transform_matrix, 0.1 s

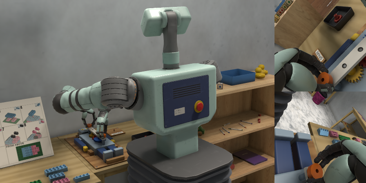R 396 112 100, 0 0 -100, -60 80 0, 30, tips 13 18 105, 20 61 105, 6 61 105. L 560 103 99, 0 0 -100, 7 100 0, 19, tips 15 -23 104, 21 -53 105, 5 -56 105. Base. Camera -1023 862 754, 80 -54 -27, -56 -83 -2
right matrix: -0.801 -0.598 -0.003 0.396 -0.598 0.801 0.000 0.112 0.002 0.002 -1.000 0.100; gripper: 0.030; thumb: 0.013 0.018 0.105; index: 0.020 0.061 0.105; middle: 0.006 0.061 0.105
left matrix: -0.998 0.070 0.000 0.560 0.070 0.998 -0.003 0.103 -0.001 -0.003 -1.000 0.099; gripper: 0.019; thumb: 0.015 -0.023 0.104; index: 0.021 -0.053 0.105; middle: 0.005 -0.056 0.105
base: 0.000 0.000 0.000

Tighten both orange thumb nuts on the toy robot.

right matrix: -0.711 -0.703 0.001 0.395 -0.703 0.711 0.001 0.112 -0.002 0.000 -1.000 0.100; gripper: 0.016; thumb: 0.013 0.023 0.105; index: 0.020 0.053 0.105; middle: 0.006 0.053 0.105
left matrix: -0.977 0.213 0.000 0.561 0.213 0.977 0.001 0.102 0.000 0.000 -1.000 0.099; thumb: 0.014 -0.022 0.104; index: 0.021 -0.054 0.105; middle: 0.005 -0.057 0.105
